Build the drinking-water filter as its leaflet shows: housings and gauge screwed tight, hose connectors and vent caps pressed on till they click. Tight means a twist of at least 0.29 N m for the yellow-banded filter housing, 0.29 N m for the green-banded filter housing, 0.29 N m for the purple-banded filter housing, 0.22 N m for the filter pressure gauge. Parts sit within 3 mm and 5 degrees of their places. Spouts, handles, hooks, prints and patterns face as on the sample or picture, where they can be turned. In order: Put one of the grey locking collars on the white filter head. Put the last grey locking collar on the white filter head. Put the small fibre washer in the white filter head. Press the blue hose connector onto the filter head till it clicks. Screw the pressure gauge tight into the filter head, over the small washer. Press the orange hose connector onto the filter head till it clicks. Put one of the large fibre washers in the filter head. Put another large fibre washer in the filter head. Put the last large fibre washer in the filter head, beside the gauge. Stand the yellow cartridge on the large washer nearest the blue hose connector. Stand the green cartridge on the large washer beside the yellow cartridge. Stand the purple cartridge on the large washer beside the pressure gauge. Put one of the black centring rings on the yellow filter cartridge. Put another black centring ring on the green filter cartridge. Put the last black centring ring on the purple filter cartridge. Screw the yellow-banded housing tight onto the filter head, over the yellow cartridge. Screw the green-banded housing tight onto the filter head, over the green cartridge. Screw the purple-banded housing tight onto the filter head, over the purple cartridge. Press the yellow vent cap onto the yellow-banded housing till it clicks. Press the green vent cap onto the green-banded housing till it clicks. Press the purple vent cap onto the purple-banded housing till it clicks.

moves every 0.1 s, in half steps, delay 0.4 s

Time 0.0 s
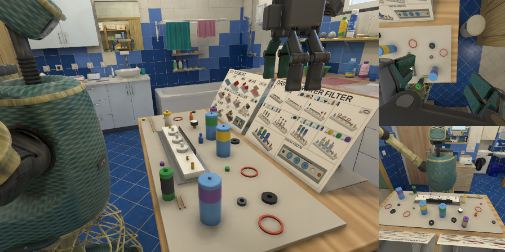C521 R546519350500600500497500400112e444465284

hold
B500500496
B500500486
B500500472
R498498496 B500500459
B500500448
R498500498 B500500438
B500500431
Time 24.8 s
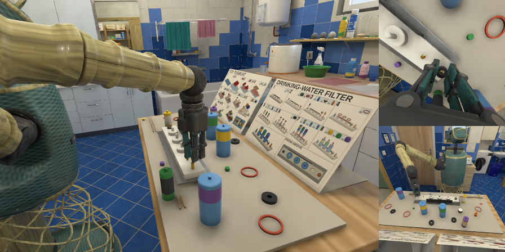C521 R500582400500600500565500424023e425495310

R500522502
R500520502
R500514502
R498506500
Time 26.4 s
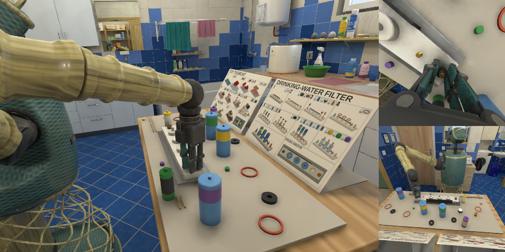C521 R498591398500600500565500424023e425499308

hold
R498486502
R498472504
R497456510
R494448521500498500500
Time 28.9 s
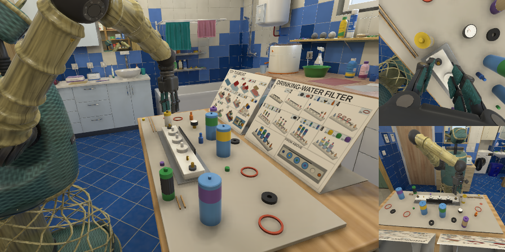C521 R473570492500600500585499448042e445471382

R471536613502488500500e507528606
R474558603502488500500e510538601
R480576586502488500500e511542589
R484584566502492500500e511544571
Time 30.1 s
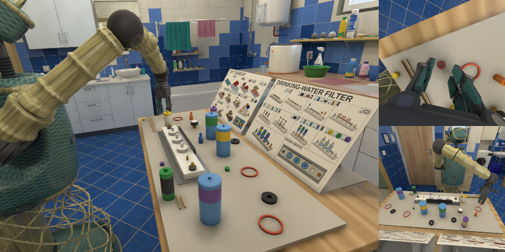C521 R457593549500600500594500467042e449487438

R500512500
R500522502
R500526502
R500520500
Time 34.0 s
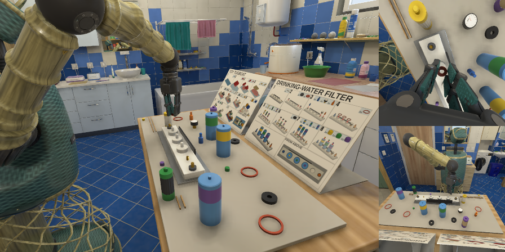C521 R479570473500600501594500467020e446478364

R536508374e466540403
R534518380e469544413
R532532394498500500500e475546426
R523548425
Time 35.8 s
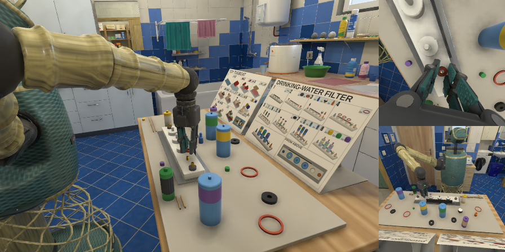C521 R495584417500600500594500467020e434499316

R500524496
R500522500
R500518502
hold
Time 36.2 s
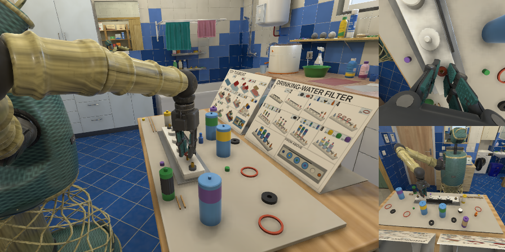C521 R494587413500600500594500467020e433502313

hold
hold
R498502502500500500518
hold
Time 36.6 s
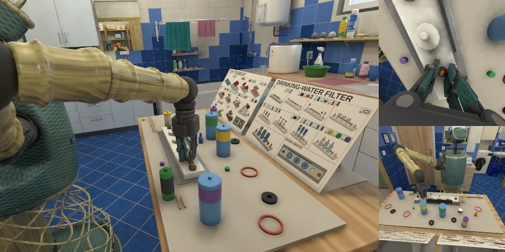C521 R494591413500600500594500467021e434503313

R500504502
hold
hold
hold
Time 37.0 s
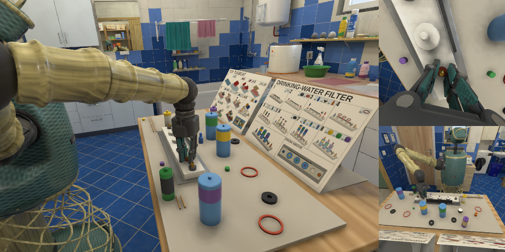C521 R494591413500600500594500467023e434503312

R500490500
R500474500
R500454502500504500500
R501444506500508500500e490484503
R507452525500516500500e502478520
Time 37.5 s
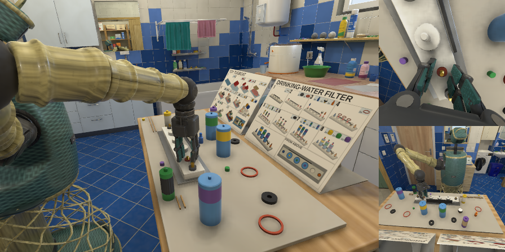C521 R494591413500600500594500467039e434503313

R513470549500520500500e519468546
R522482582500522500500e538458577
R529484606500524500500e550456600
R532490617500524500500e553460611
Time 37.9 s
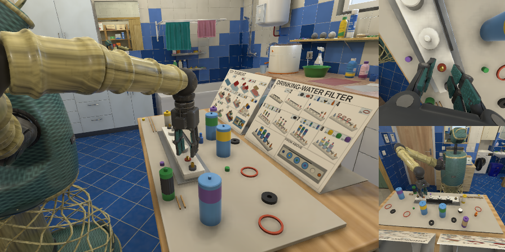C521 R494583413500600500593500464039e432500313

R534494619500522500500e552466615
R531500613500522500500e545476612
R528506604502522498500e538484601
R522516584502520498500e532494581
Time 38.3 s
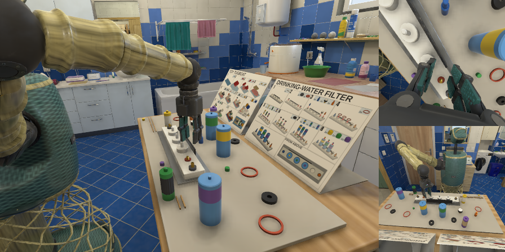C521 R499578429500600500586500449039e439492328

R518522561502516500500
R511526531
R503522510
R498512500500500498500
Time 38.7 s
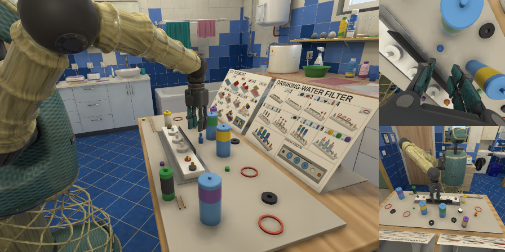C521 R505578453499600500576500436039e449486352

hold
hold
hold
R500514498
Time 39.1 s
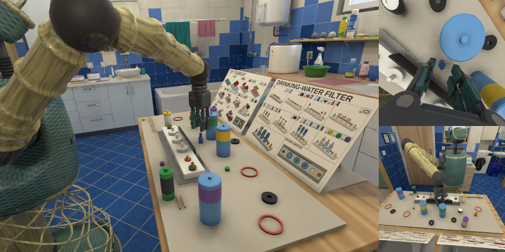C521 R508583462499600500572501430039e453487361

R500530500
R500546500e514520503
R500550500e516522502
R500540500
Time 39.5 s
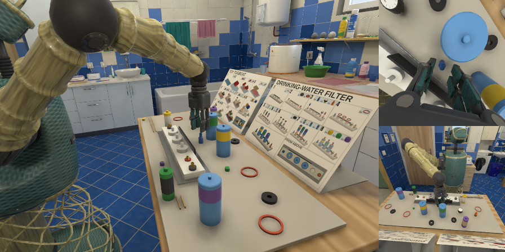C521 R507584462500600500572500430039e453487361

R500524500
R500512502
hold
R500500500
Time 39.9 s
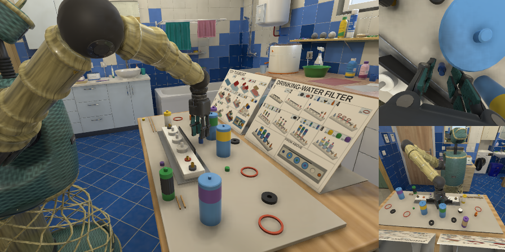C521 R507592461500600500572500430039e455490362

hold
hold
hold
R500498500500500500471
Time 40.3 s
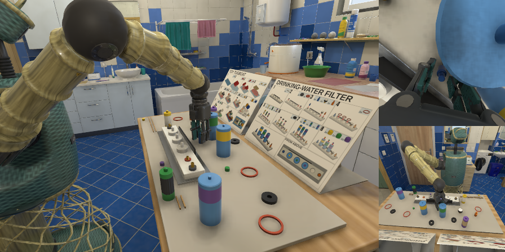C521 R508596462500600500572500430039e456491363

hold
hold
hold
hold
hold
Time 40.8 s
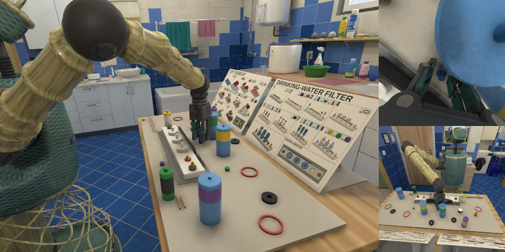C521 R508596461500600500572500430029e456491363

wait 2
R498488500
R498470500
R500442500e485484489
R500420502e481478488
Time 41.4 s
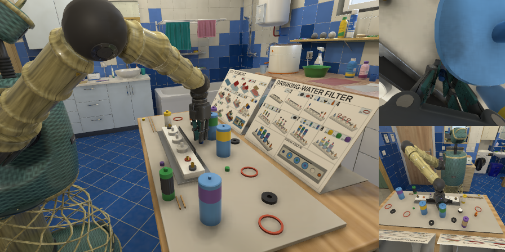C521 R508596461500600500572500430017e456491363

R500406500e475470490
R498400502e473468493
R498414502
R494432505
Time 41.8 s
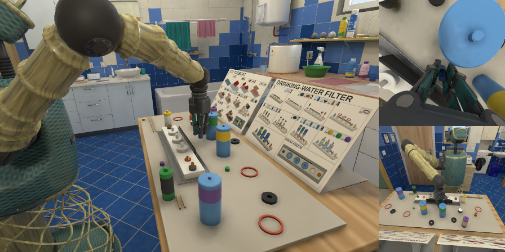C521 R508587461500600500572500430017e454489361

R482460518
R463482536
R443506556e499486530
R427522572e502488540
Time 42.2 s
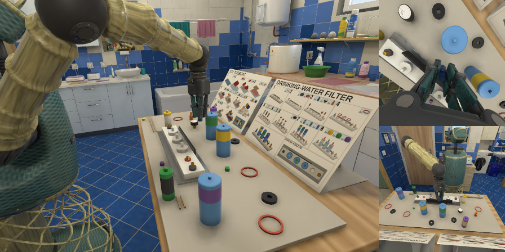C521 R507568462500600500572500430017e449482360

R419534578e503486552
R418536581e502484558
R423534574e502486558
R432532563e501490552
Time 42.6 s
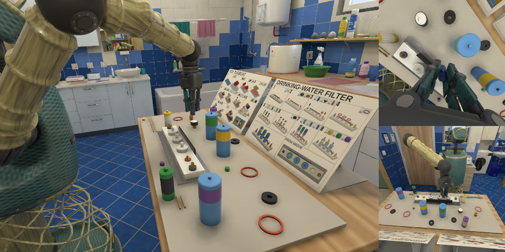C521 R498565471500600500572499430017e447478364

R449528549e502496542
R463524536
R482520518
R495518507
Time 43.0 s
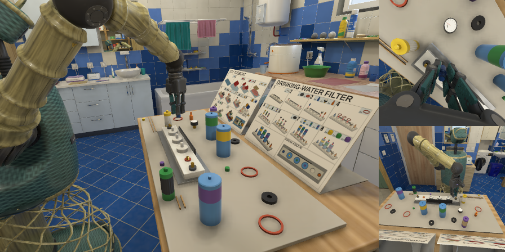C521 R481573487500600499572499430017e447475377

R500512500
hold
hold
hold
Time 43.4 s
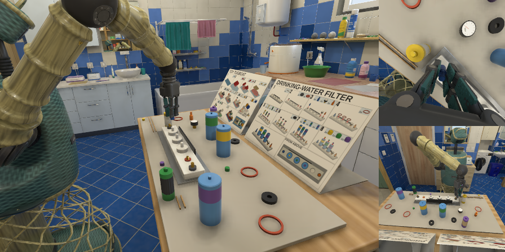C521 R474578493500600500572500430017e447474384

R491502491
R480504482
R480510482
R487518489
R493522495
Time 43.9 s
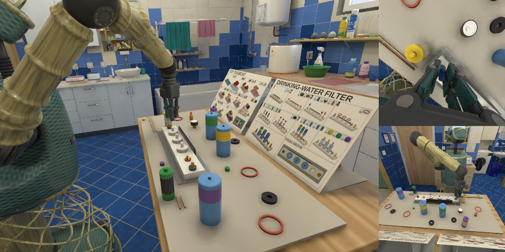C521 R474579493500600500572500430017e448474385

R498518498e510510499
R498512500e508510499
Re504504500
hold
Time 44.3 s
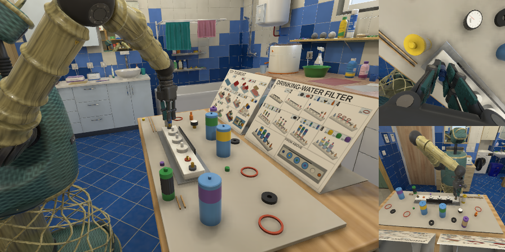C521 R471581489500600500572500430017e446473382

hold
R500512500
R500520500
R500524500
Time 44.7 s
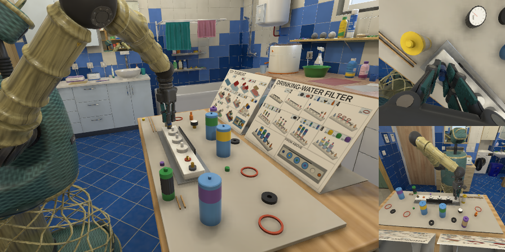C521 R471583489500600500572500430017e447474382

R500528500
R500534500
R500536500
R500534500
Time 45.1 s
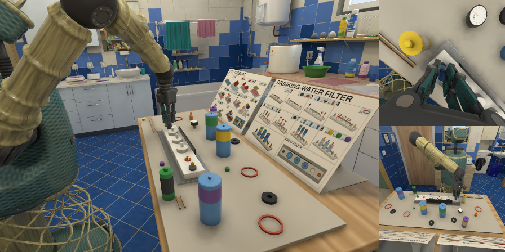C521 R471584489500600500572500430017e448475382

hold
hold
R500524500
R500514500
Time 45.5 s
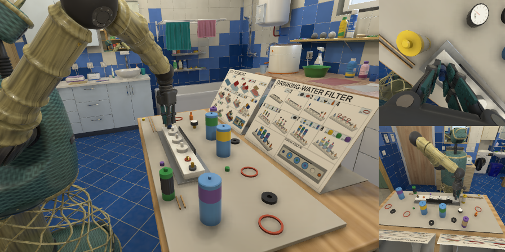C521 R471586489501600500572500430017e448475383

R500506500
R500500500
R500498500
hold
hold
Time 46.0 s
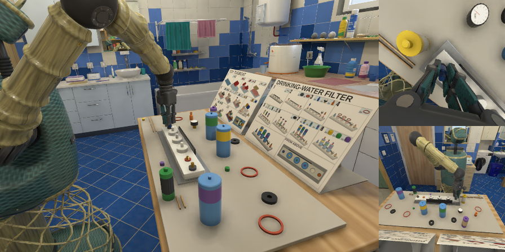C521 R471586489500600500572500430017e448475383

R500498500500500500540
R500498500500500500540
R500498500500500500537
R498500502
hold
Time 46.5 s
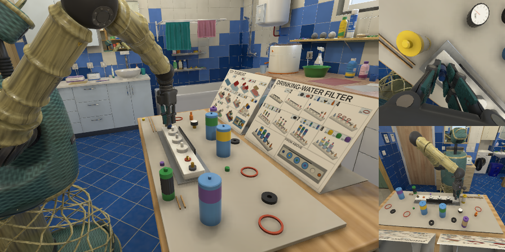C521 R471586489500600500572500430017e448474383

hold
hold
hold
R500488500e501502492
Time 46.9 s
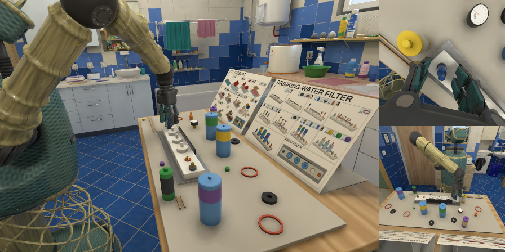C521 R471585489500600500572500430058e448474383

R500474500
R500454500500496500500
R500438500500492500500
R502438502500482500500e492496481
R509452505500472500500e505508485
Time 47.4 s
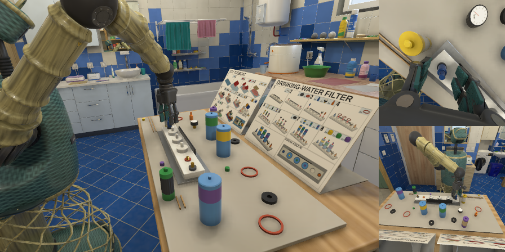C521 R471584489500600500572500430058e448474382

R530480515500468500500e520522504
R551504527500468500500e534534523
R570528539498466500500e546546540
R583542546500466500500e551556551
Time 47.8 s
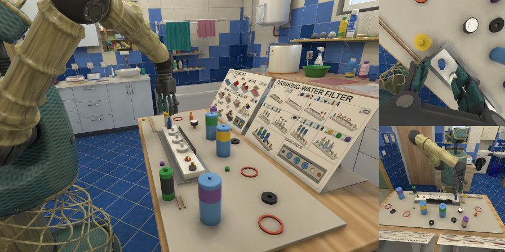C521 R471571489500600500578500438058e445472379

R583548546500466500500e549558549
R574548541500466498500e543556546
R561542532500472498500e534548537
R547536525502480498500e525538530
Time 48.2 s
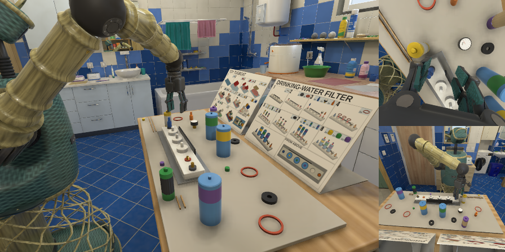C521 R483573496499600500591500459058e452479383

R528526517502490498500e516524519
R513518509
hold
R500502500
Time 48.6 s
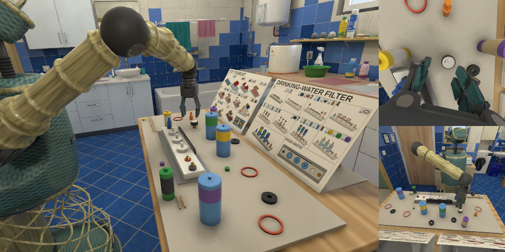C521 R498583504499600499598501481058e461491393

hold
hold
R500510502
R500522502
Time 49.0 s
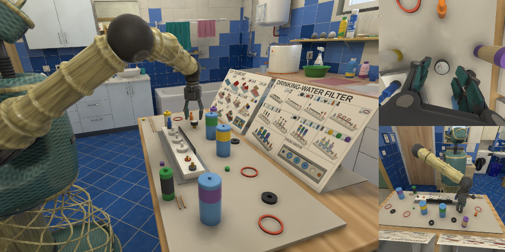C521 R501586506500600500599500483058e464495396

R500534502
R500538502500498500500
R498530502
R498520502
R500510500
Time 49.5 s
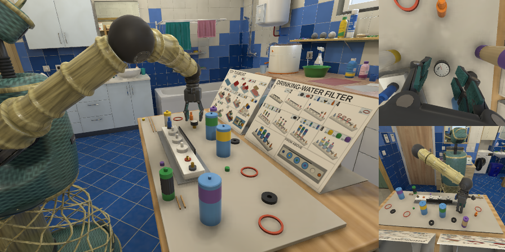C521 R501589506500600500599500483058e464496396

hold
hold
hold
R498498500500500500471
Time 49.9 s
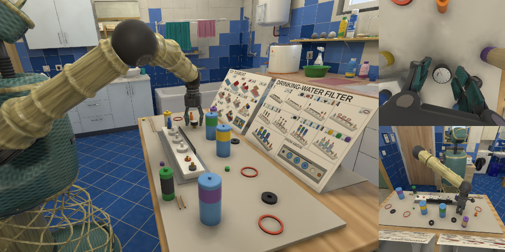C521 R501595506500600500599500484058e465498398

hold
hold
hold
hold
hold
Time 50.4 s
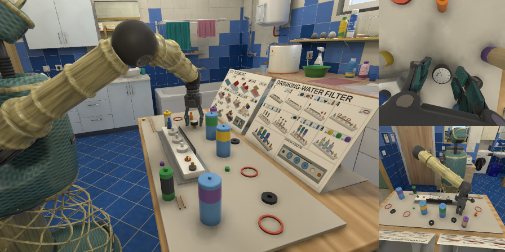C521 R501595506500600500599500484058e465498397

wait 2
R500486500e500500496
R500470498e497494492
R499462488500496500500e492488481
R495462470500492500500e490484465
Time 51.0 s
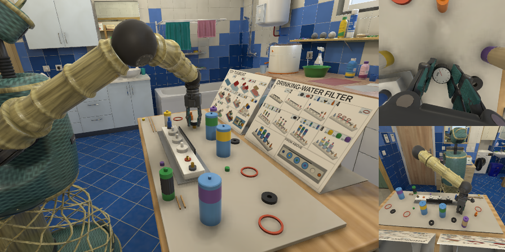C521 R501595506500600500599500484037e465498397

R492466437500484500500e489486433
R488468405500478500500e484486401
R484470381500474500500e480492381
R483470373498474500500e473496374
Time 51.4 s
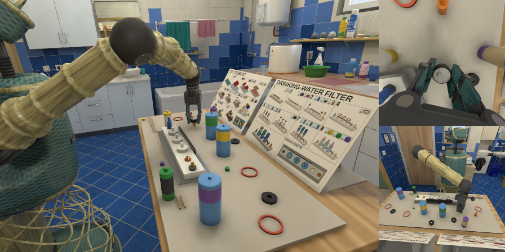C521 R501590505500600500599500485037e464496395

R483472371498474502500e467502373
R483472369498472502500e461508373
R485472369498472502500e457514374
R485470369498472500500e453520376
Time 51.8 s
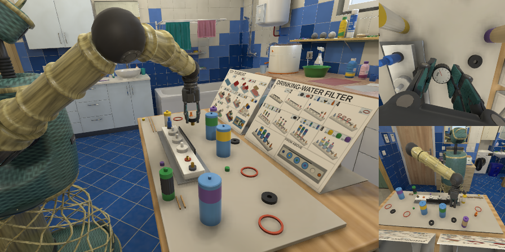C521 R499584487501600501600499500037e461494375

R483470369498472500500e447526377
R483474371498472500500e444532383
R484486377498474502500e445538393
R485500389498476502500e450544406
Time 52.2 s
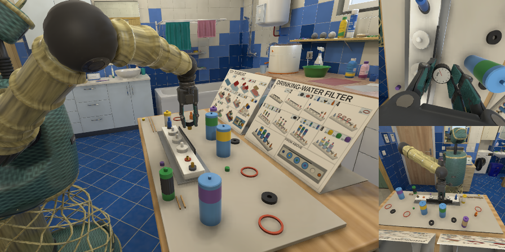C521 R496577459500600501598500521037e453495347

R490522417498480500500
R495540448498486500500
R498538478498492500500
R499528494498496500500
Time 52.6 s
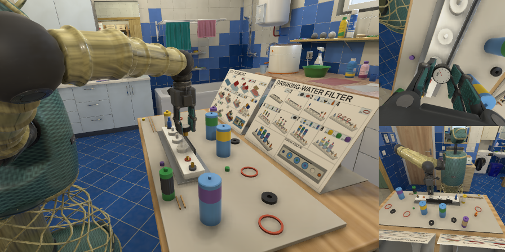C521 R492572431500600501592499540037e441502321

hold
R498504500
hold
hold
